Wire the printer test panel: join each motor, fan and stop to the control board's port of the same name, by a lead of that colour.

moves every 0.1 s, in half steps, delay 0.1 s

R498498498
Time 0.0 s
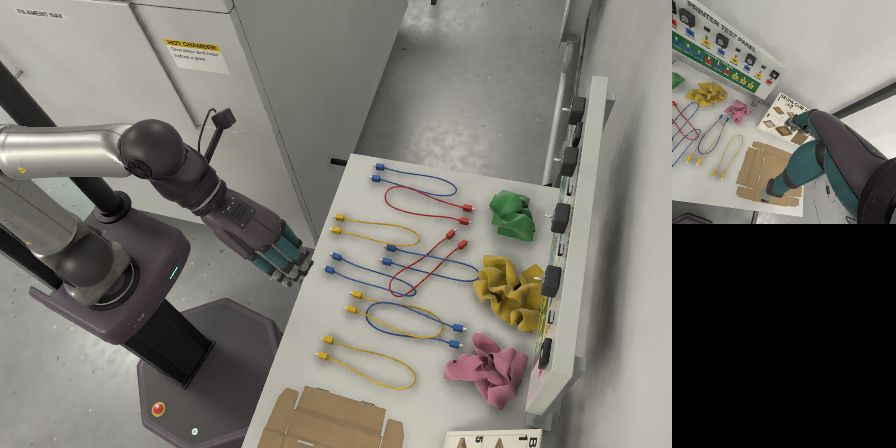C558 R450682349500600500588500452096t515488623i521606624m504606625r487607622l472604602e338645377

R498494498
R498480498e500482500
R496464501e500464500
R496446501e500450500
R496438499e500448500
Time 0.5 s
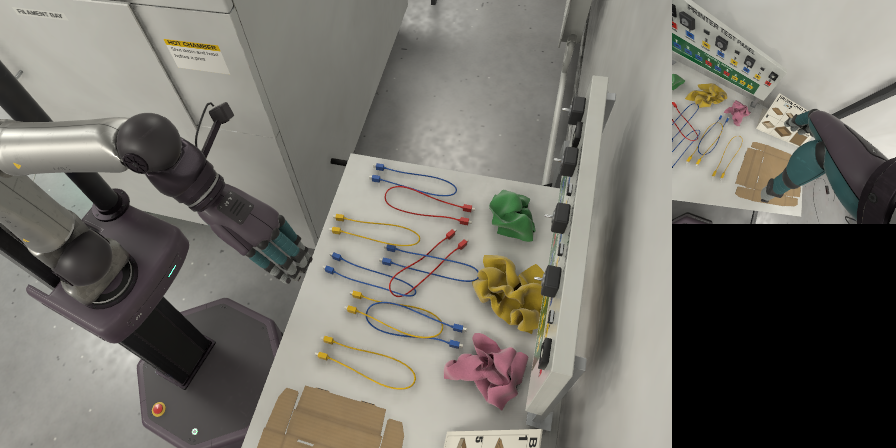C558 R450676349500600500588500452096t515488623i521606624m504606625r487607622l472604602e338640377

R498438498e502448500
R498442498e500448500
R498446498e500448500
R496456499e498448500
R496472499e496458501
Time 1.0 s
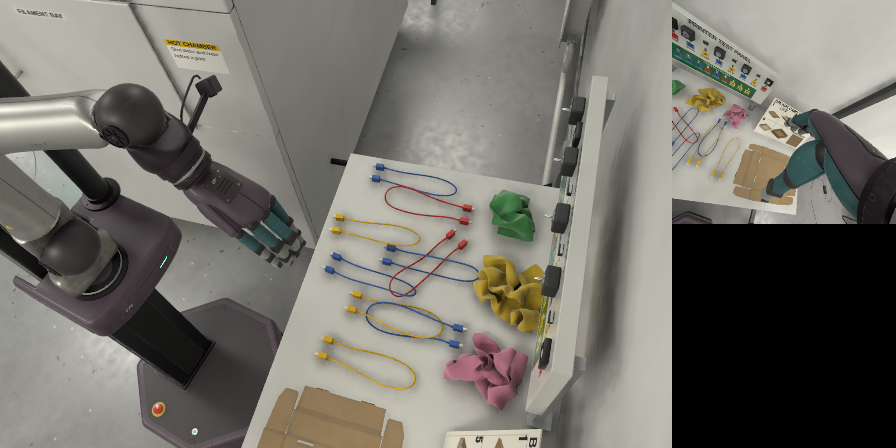C558 R450665349500600500588500452096t515488623i521606624m504606625r487607622l472604602e339629377

hold
hold
hold
R498496500
hold
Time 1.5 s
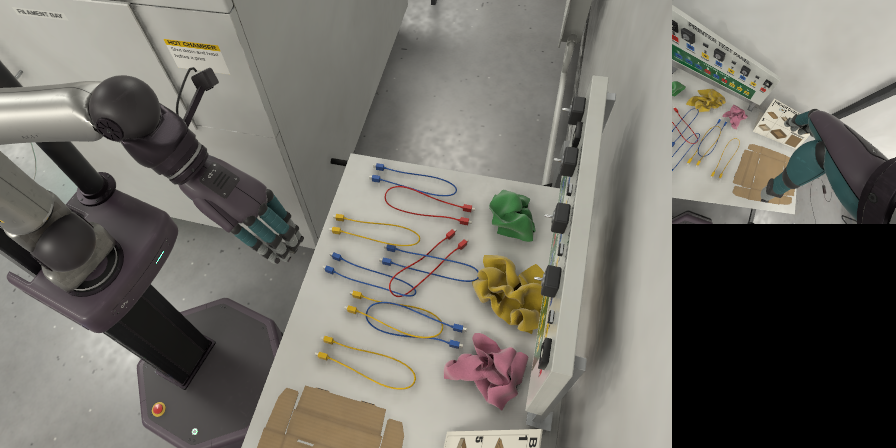C558 R450664349500600500588500452096t515488623i521606624m504606625r487607622l472604602e338626377

hold
B502503501
B508510505
B515520509
B522530514
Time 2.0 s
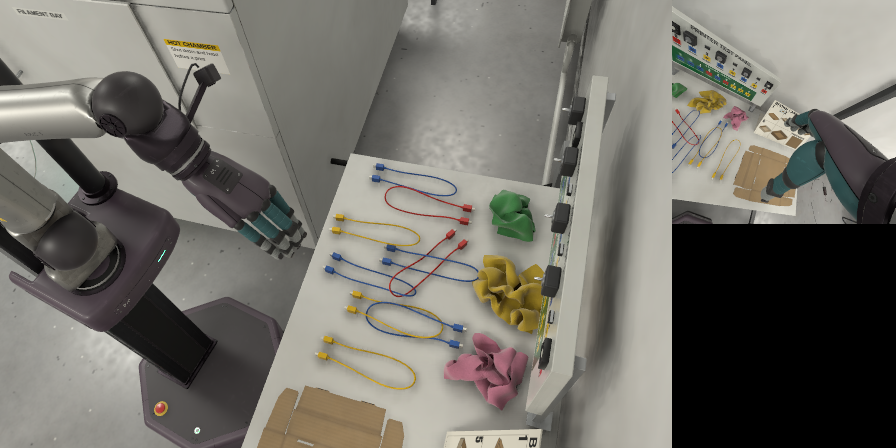C558 R454663352500600500589500454096t515488623i521606624m504606625r487607622l472604602e343626379

B527539517
B532546520
B535550522
B537553524
B538554525
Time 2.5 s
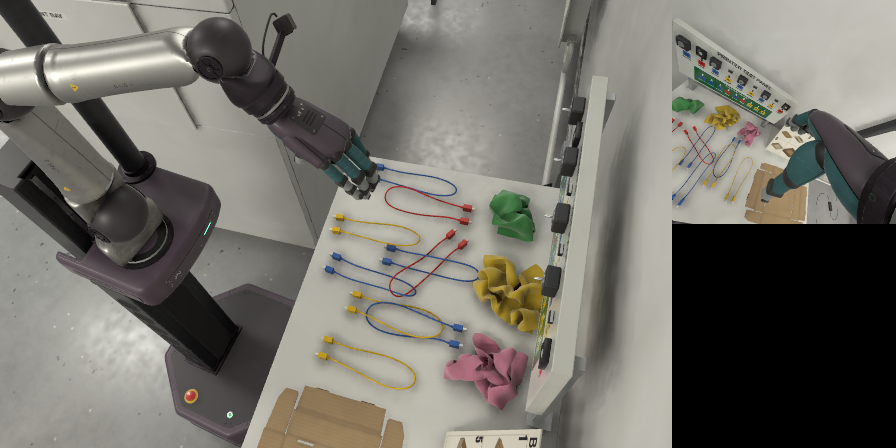C558 R483663376500600500592500460096t515488623i521606624m504606625r487607622l472604602e370626394

B538554524
B536552523
B533547521
B529541519
B524533515
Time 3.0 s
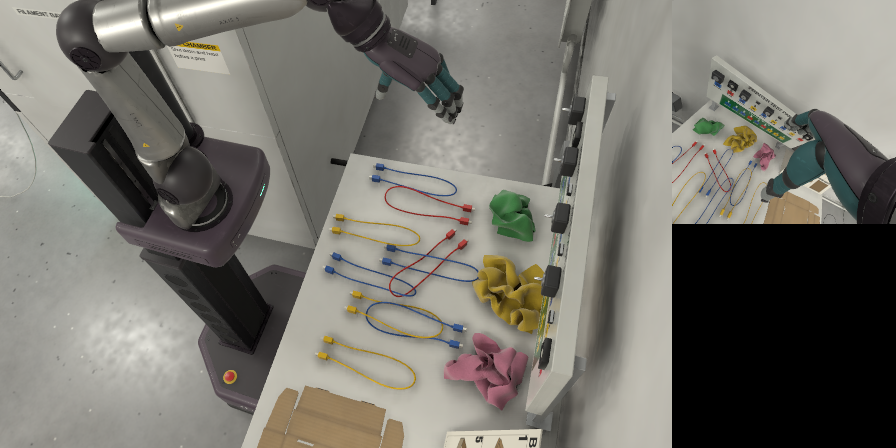C558 R512663405500600500595500468096t515488623i521606624m504606625r487607622l472604602e397626413

B517525511
B511515507
hold
hold
hold
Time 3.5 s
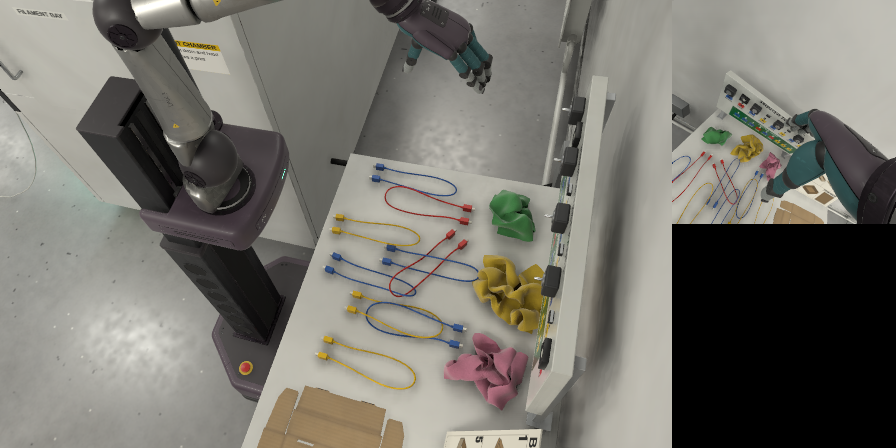C558 R519663412500600500595500470096t515488623i521606624m504606625r487607622l472604602e404626418

hold
hold
hold
hold
hold
hold
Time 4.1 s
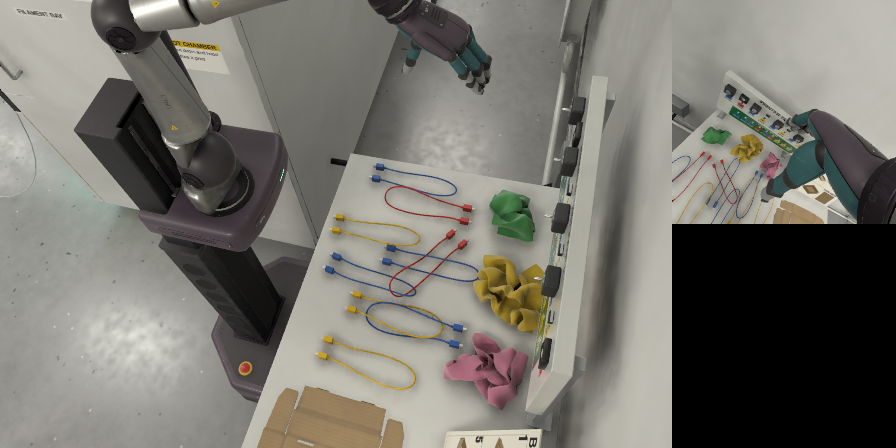C558 R519663412500600500595500470096t515488623i521606624m504606625r487607622l472604602e404626418

Ri499500500m500492500r500498500
Ri497500500m500470494r500475500l501490505
Ri495500500m501447474r501445484l504460505
Ri495500500m502450454r502442458l507438483
Rm502472458r502464447l506449456
Rr501489464l503477457
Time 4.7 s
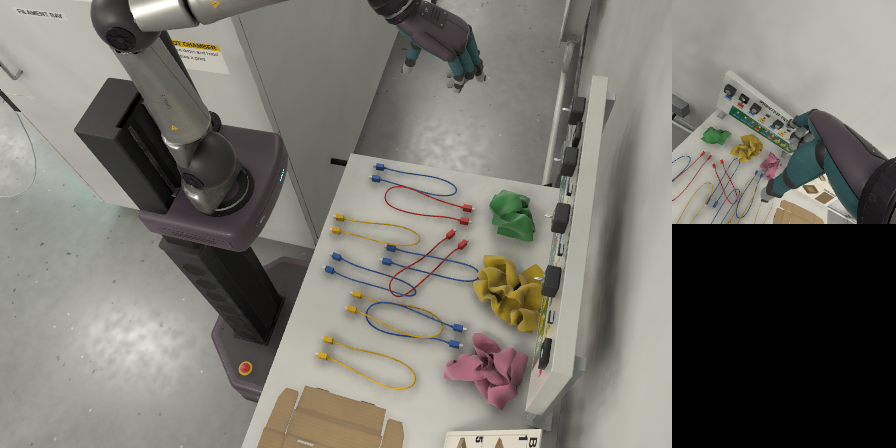C558 R519663412500600500595500470073t515488623i516605624m505547589r489544592l478548597e404626418

Rr501499486l500499477
Rm500499498r501500496l500501494
Rl501500498
Rl501500498
hold
Rl500500498
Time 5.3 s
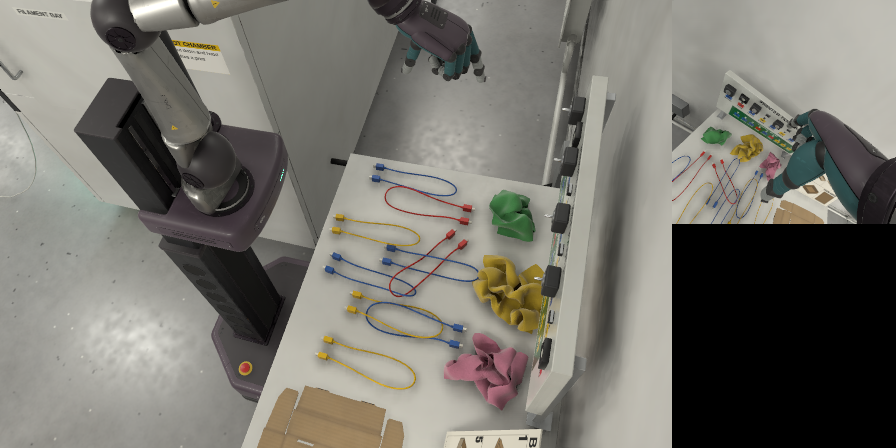C558 R519663412500600500595500470072t515488623i515605624m506543574r491540566l479539560e404626418

hold
Rl500500499
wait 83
R500528492502502500500t500505502i500490502
R503562486504506502500t500512502i500483502
R509600480508510502500i500484501
R515622479512512501500t500512500i500489500
R517634477514512497500t500509500i500489500
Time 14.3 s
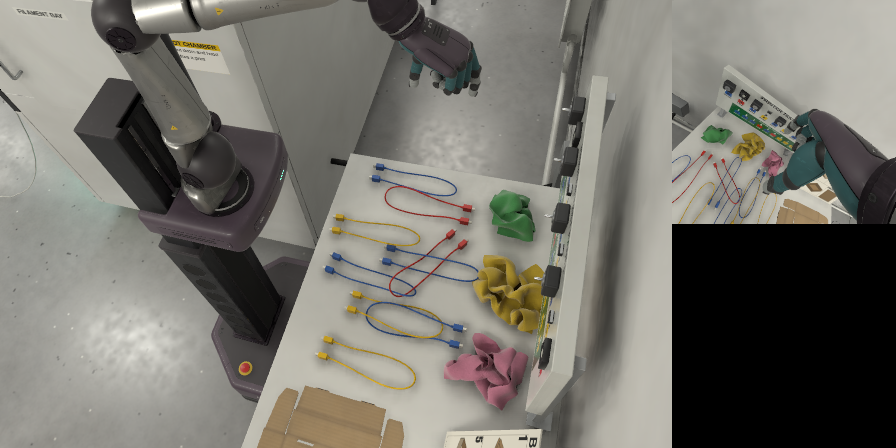C558 R521675410499600503594502467051t515499625i515588626m506543574r491540566l479539560e406626417

R519638475514514495500t500509499i500489500
R517640469516514491500t500510500i500489500
R516640463519514485500t500510500i500488500
R512638456519514479500t500510500i500494500
R506634452519512475500t500509500i500494500
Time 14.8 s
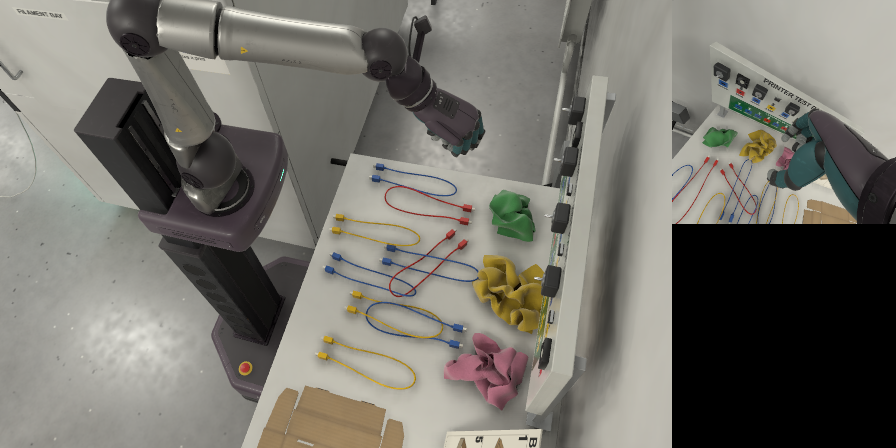C558 R526705405506599515591501458027t515515625i515571626m506543574r491540566l479539560e413626414

R502630452521510473500t500510500
R496626452521508471500t500506499i501489498m500500499r500500499l500500499
R492616454517508471500t500503500i500499500m500501500r499500500
R486606455515508471500t500502500
R484604459515506471500m500500501
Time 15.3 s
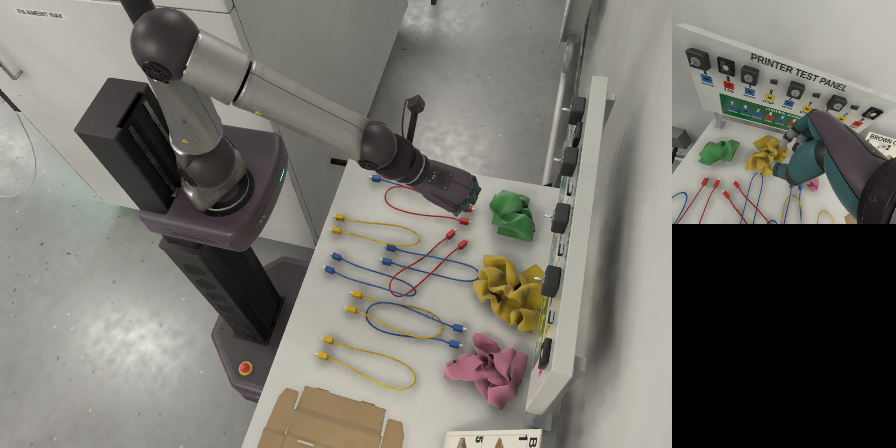C558 R527733395526592528587491451014t515525624i516564625m506544574r490540566l479539559e423631395

R482612459517504469500e525602303
R484612465517502469500e521626307
R485602471515502471500e515632335
R487588479511502478500
R491574484507500488500
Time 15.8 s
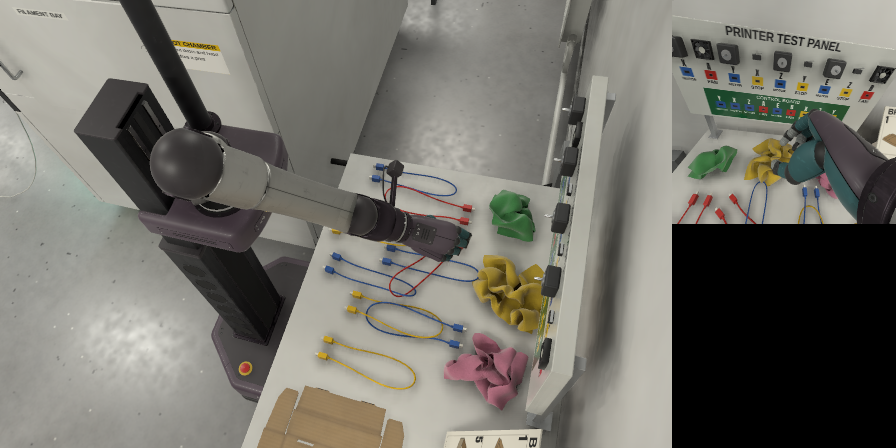C558 R524758387546580538582478447014t515526625i515567626m506544575r490540566l479539559e427655357

R494558490
R498536492
hold
R498504500
hold
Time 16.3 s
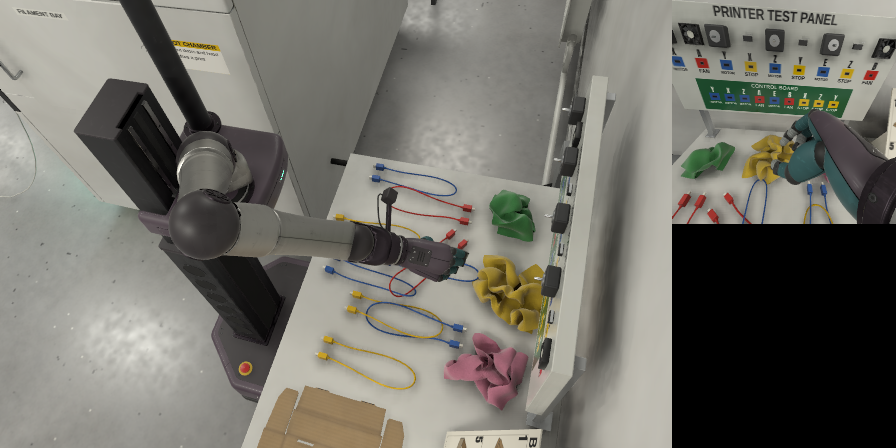C558 R524766386548579539582477447014t515526625i515567626m506544575r490540566l479539559e429664351

hold
hold
hold
R496498502
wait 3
R497498512500488502500
R495498526502472504500
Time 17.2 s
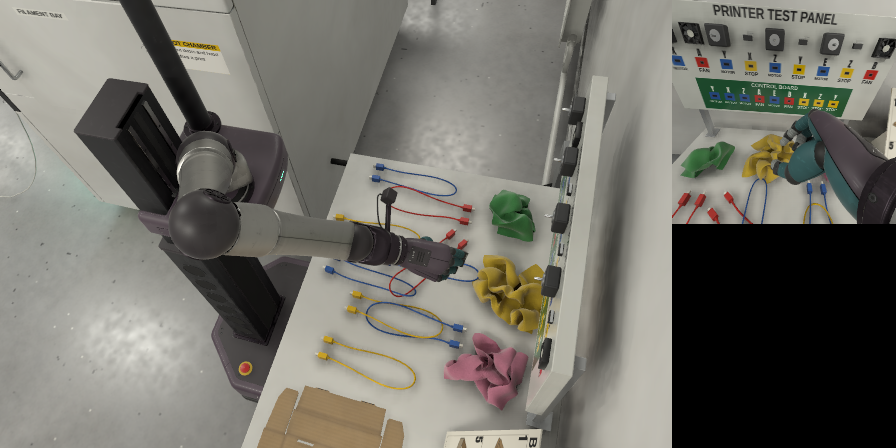C558 R524766386547579540583477448014t515526625i515567626m506544575r490540566l479539559e429664350

R488504548502454506500
R481514565502442508500
R474528585504434508500
R472538595504432510500
R467548603504430510500
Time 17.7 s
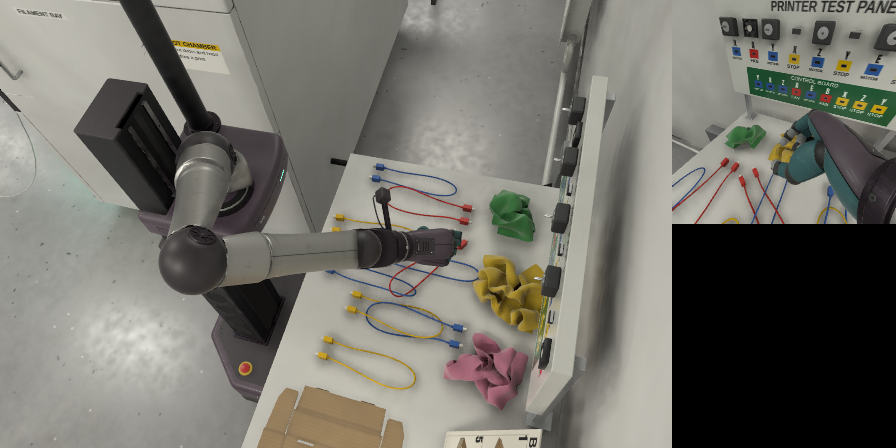C558 R518771404518580557598485491014t515526625i515567626m506544575r490540566l479539559e421681339

R465552609503430512500
R461558614503430512500
R459562618505432514500
R457566622505432514500
R456566626505432514500
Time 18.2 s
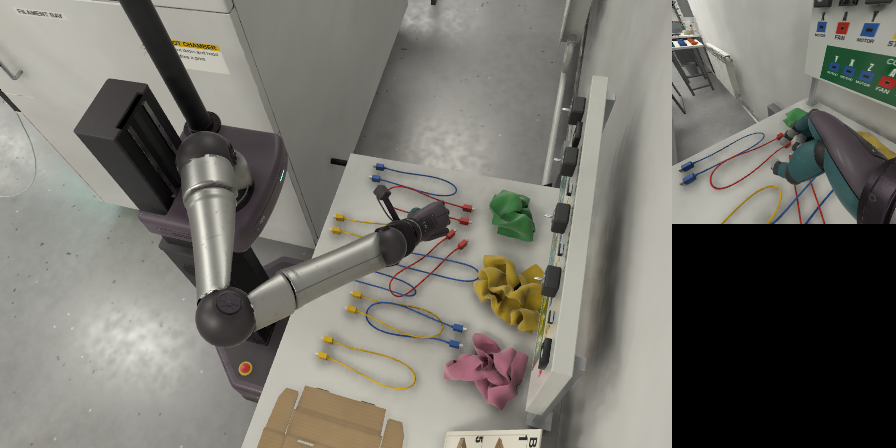C558 R510783426483579559593493536014t515526625i515567626m506544575r490540566l479539559e428715334

R456566628503430514500
R456564630503430512500
R458560630503430512500
R458556626503434512500
R463550608502440510500e604560595
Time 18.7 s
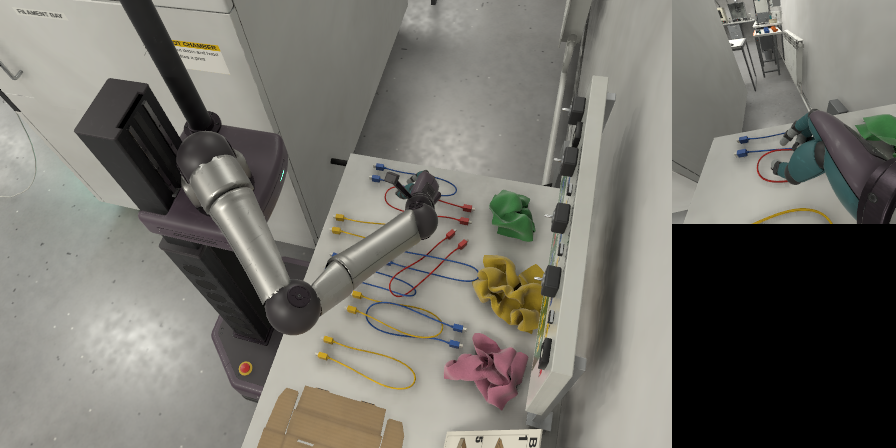C558 R499797454447573543562499578014t515526625i515567626m506544575r490540566l479539559e453732349

R470542589502448506500
R477538563502458504500
R482536543502468502500
R489526524502480502500
R493514512500488500500
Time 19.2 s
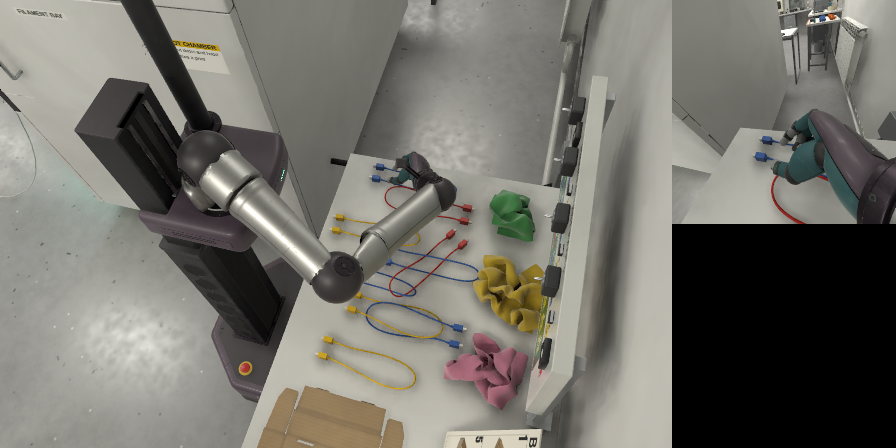C558 R494805467434571525536500593014t515526625i515567626m506544575r490540566l479539559e466741364

hold
hold
hold
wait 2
R472508507500498500500
R449516516500494500500
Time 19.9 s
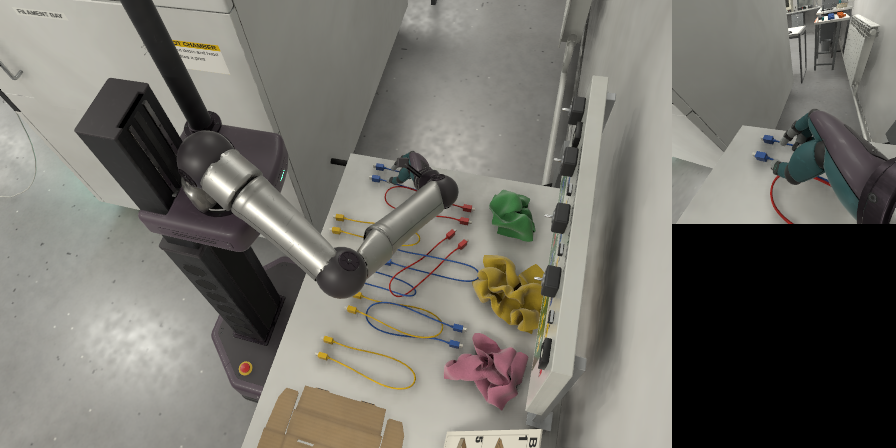C558 R493806468433571523533500594014t515526625i515567626m506544575r490540566l479539559e467741365

R439522519500492500500
R449522516500492500500
R468526509e494522506
R482528503
R494526500
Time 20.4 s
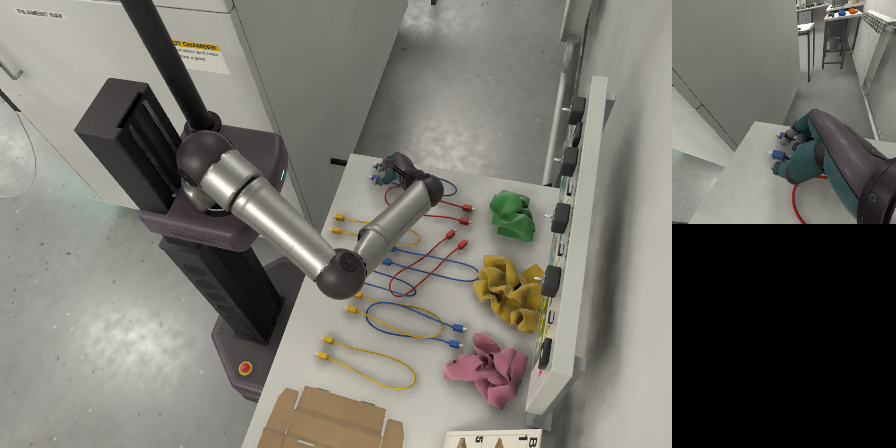C558 R484812471432571520529500596014t515526625i515567626m506544575r490540566l479539559e466744366

R498520500
R500512500
hold
hold
hold
Rt500506500i500494500
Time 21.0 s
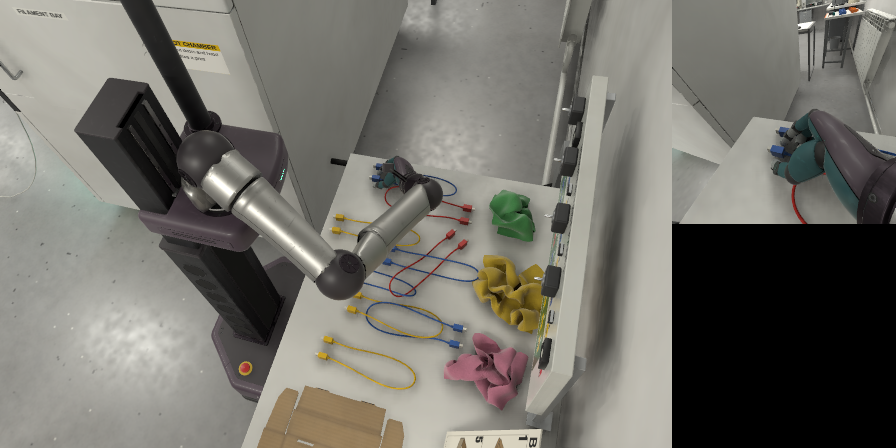C558 R484815471432571520529500596014t515526625i515567626m506544575r490540566l479539559e466746367

hold
Rt499506500i500493500
Rt500505500i501493500
Rt500505500i501493500
Rt500505500i501493500
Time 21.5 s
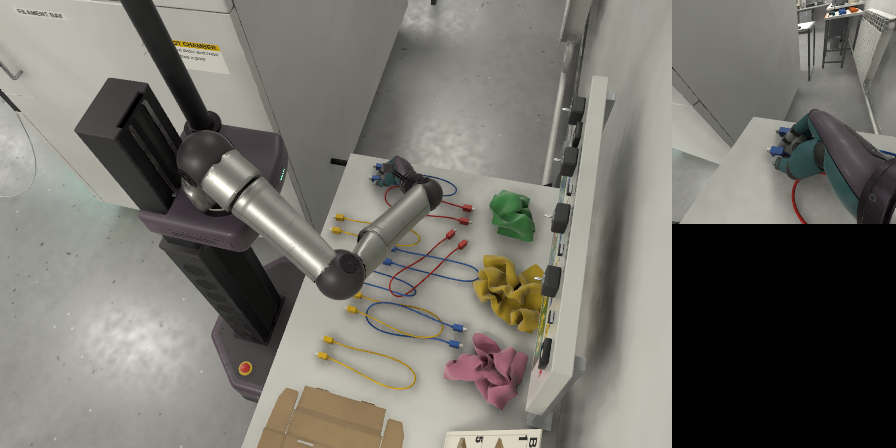C558 R484815471432571520529500596002t515534625i516558627m506543575r490540566l479539559e466746367

Rt500505498i501493497m500500499
Rt501513495i502486494m500500497r500500497l500501498
Rt502521491i504479490l501500497
Rt503523491m500500497r500500497l501501497
Ri504479491m500500497r500500497l501501498
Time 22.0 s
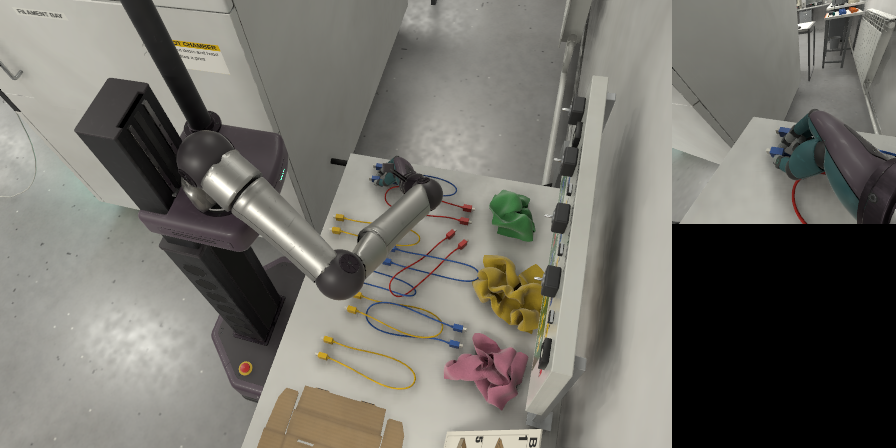C558 R484815471432571520529500596000t515535624i516556626m506544572r490540563l479539557e466746367

Rm500500497l501501498
Rm500500497r500500497l500500498
hold
R498496498m500500497r500501497l500500498
R498484498
R498468498m500500497r500501497l500501498
R498440500
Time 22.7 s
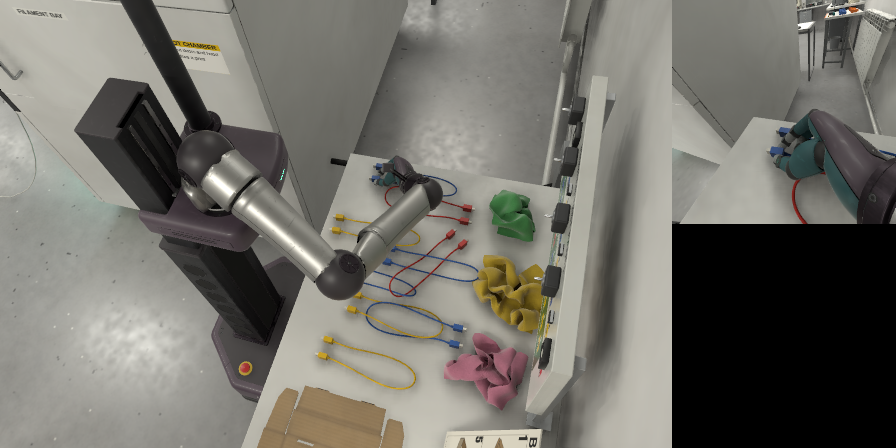C558 R484813470432571520529500596000t515535624i516556626m506544566r490541558l478540553e466745366

R498424500m500500497r500501498
R498438500
R496466498
hold
R498496500
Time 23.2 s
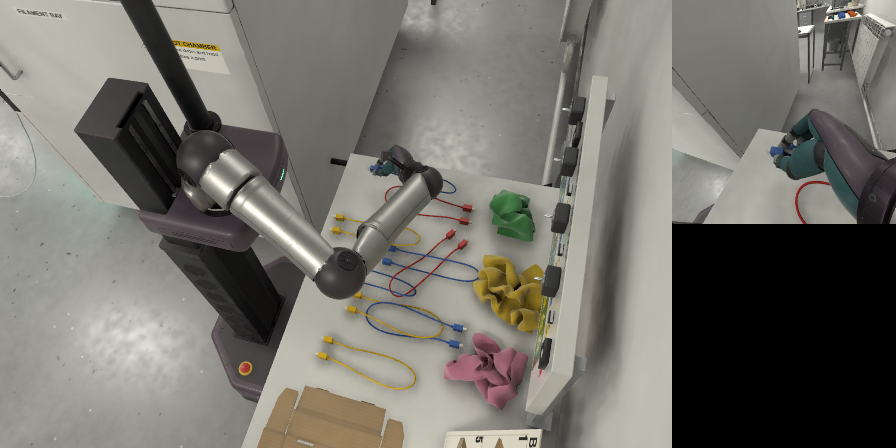C558 R484802470432571520529500596000t515535624i516556626m506544563r490542556l478541551e467738364

hold
R500494500500498500500
R500466500500484498500e515488513
R504434500498468496500e533466525
R512404499492452492500e554438546
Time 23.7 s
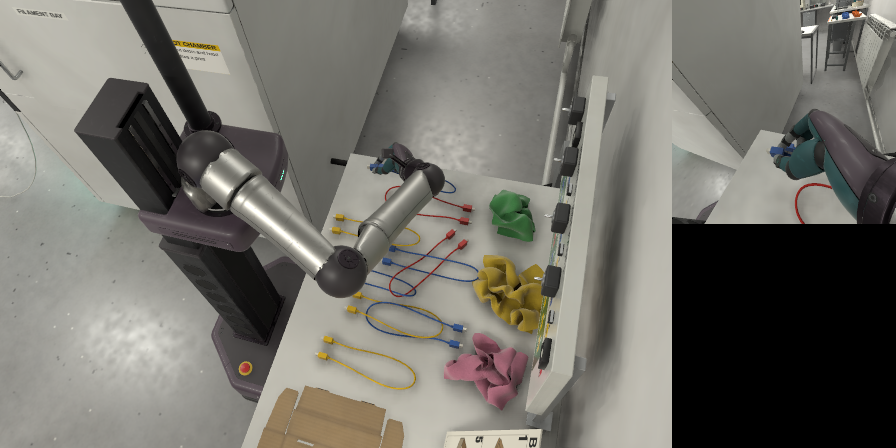C558 R484797470432571515521500598000t515535624i516556626m506544563r490542556l478541551e469736365

R518392495489440487500e565416563
R526392493485434481500e567408577
R530400491483434477500
R534412492483436471500
R537424488481438469500
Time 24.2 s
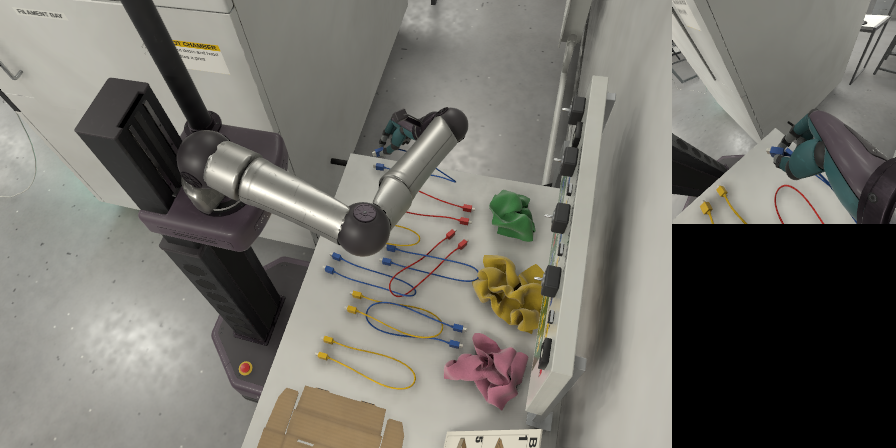C558 R491776467445580477476511596000t515535624i516556626m506544563r490542556l478541551e482716380

R539436488480440465500
R541444486480442461500e519422565
R543454484480446457500e512430555
R545462482480448455500e504434544
R547470480480448453500e500438538
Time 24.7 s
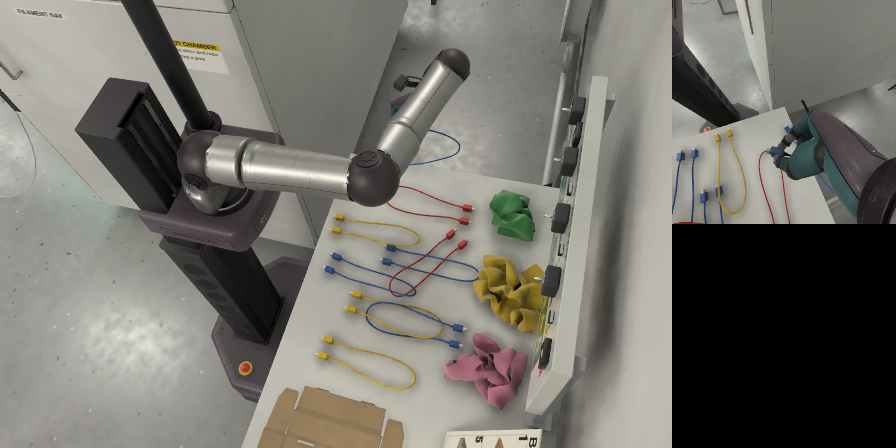C558 R502765463486585449446537576000t515535624i516556626m506544563r490542556l478541551e486699393

R547478478482448451500
R549484476484450449500
R551488472484450449500
R553494470486452447500
R555498468486452447500e483460485
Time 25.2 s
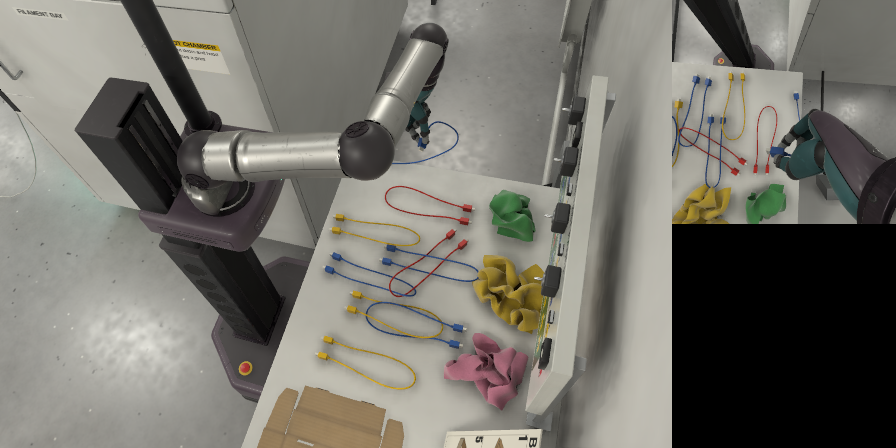C558 R516762458537573443442566547000t515535624i516556626m506544563r490542556l478541551e484687396

R558504463488452447500e483472475
R560506461490450450500e482478465
R564512455492448450500e478482457
R566514453494446450500t504521492m500501500r500501500l500501499e474486447
R570516447496444452500e471494437
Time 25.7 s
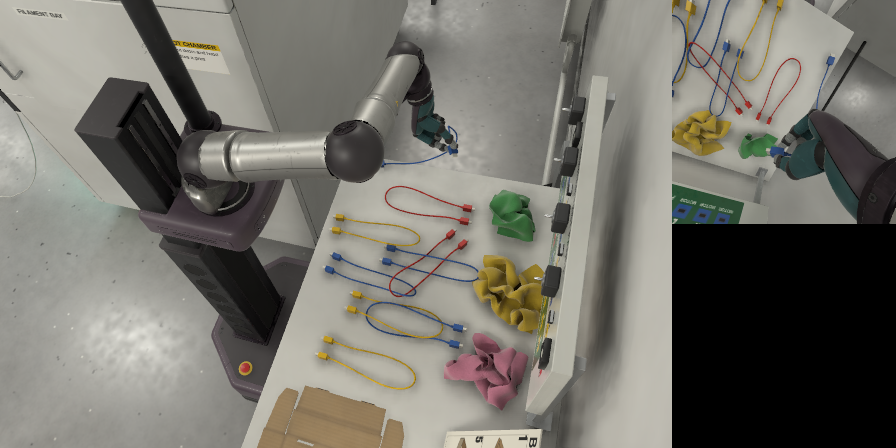C558 R532763450579546461459589522000t515535624i516556626m506544563r490542556l478541551e480682389

R573518443496444454500e467502424
R577518437498442458500e462516414
R579520433500438462500
R583520428502436466500
R587518426503436472500
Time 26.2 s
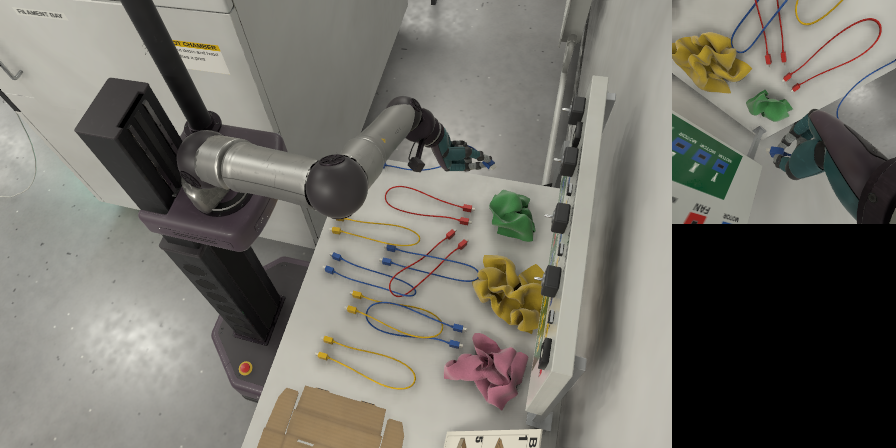C558 R550766439598518501482598508000t515535624i516556626m507545563r490543556l478542551e471684371

R585516428503438478500
R581512434503442484500
R569508445504452490500
R560504457504462494500
R555500470502474496500
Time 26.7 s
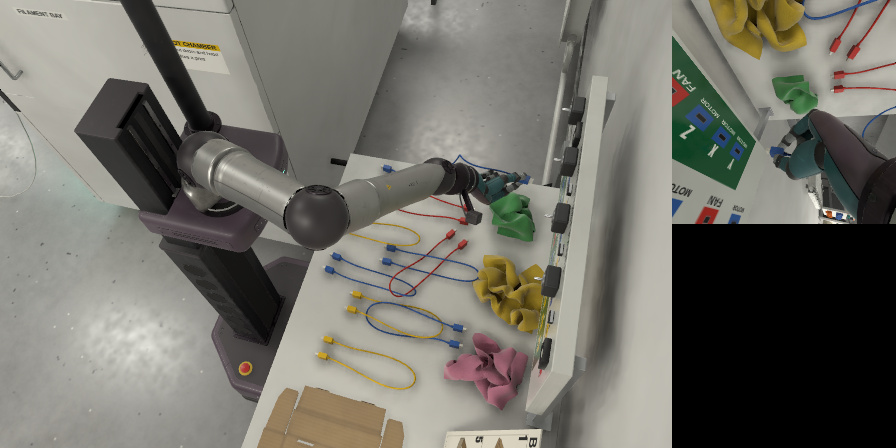C558 R567768427592506539491599505000t515535624i516556626m507545563r490543556l478542551e466684364

R553498480502484498500
R539496488
R520496495500498500500
hold
hold
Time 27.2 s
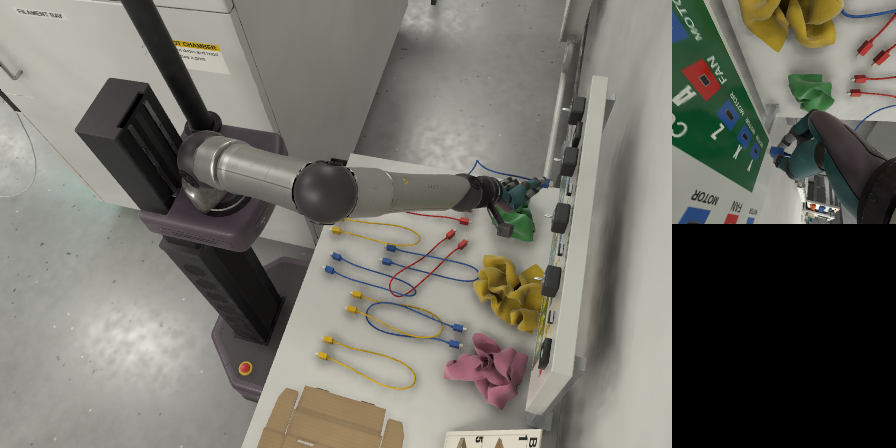C558 R574768425589505546492600505000t515535624i516556626m507545563r490543556l478542551e470680371

hold
hold
hold
hold
R508498494500498500500
R518496491502496500500
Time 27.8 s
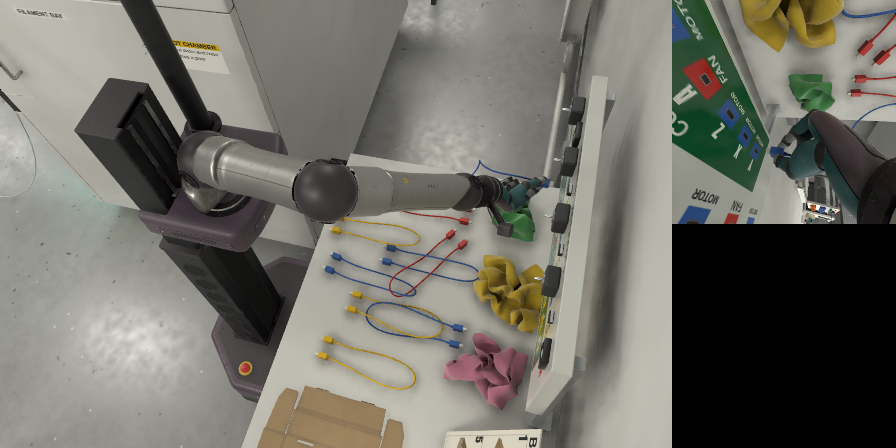C558 R574768425589505546492600505000t515535624i516556626m507545563r490543556l478542551e470680372

R523494489
R520494493
R514496495
R512496495
R506498496
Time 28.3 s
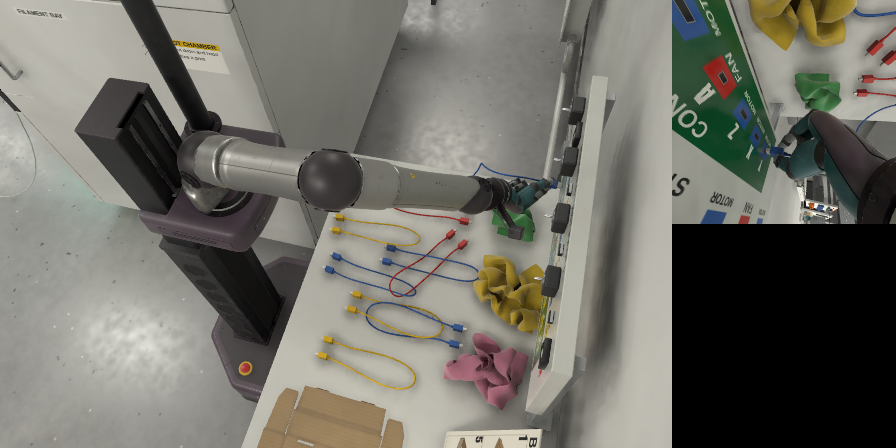C558 R579767423588505547491599506000t515535624i516556626m507545563r490543556l478542551e472679377

hold
hold
hold
hold
R502496498500500502500
